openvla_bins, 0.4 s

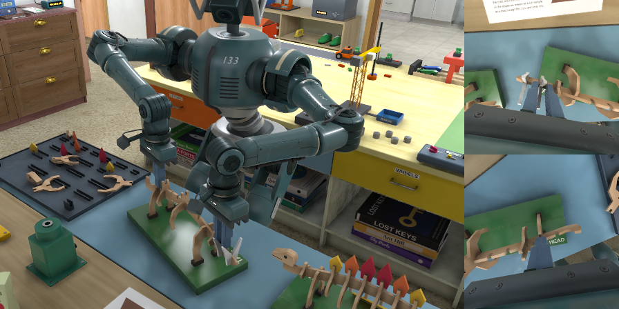R -188 72 1139, -3 87 48, -60 -40 69, 0. L -20 185 948, -3 88 48, -60 -40 69, 15. Base. Camera 745, 3 -87 -49

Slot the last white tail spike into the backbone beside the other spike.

129 112 119 128 128 128 3 128 121 124 128 128 128 34 128 128 128
